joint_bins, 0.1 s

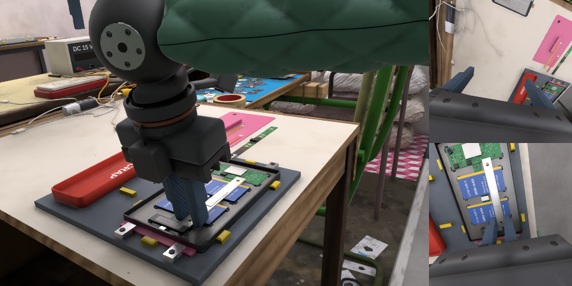R joints 88 26 -94 131 75 -92 111, 524 41 30, 19 -2 -98, -10 -100 0, 15. L joints 107 59 -94 99 100 -99 40, 778 399 235, 0 0 -100, 0 -100 0, 110. Torso joints 466. Camera 239 -161 253, 80 46 -37, 48 -88 -6

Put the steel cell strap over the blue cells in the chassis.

128 128 128 128 128 128 128 59 128 128 128 128 128 128 128 255 128
